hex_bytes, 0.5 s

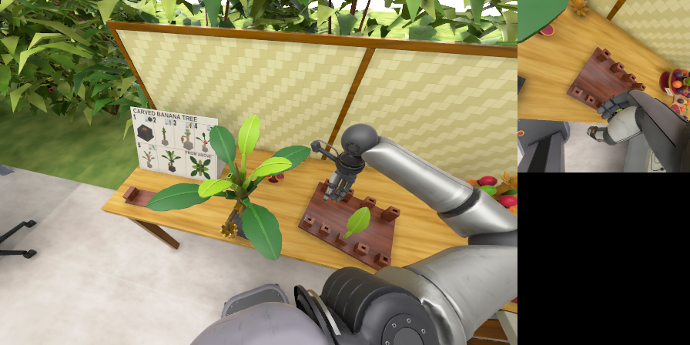R 211 453 265, -36 81 -45, 67 57 48, 25, tips 13 20 105, 17 58 106, 4 58 105, -11 58 102. Base. Camera 745, 0 79 62, 100 0 0

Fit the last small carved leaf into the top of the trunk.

775AD7996614430612B21800800800800800800800800800800800800800800800
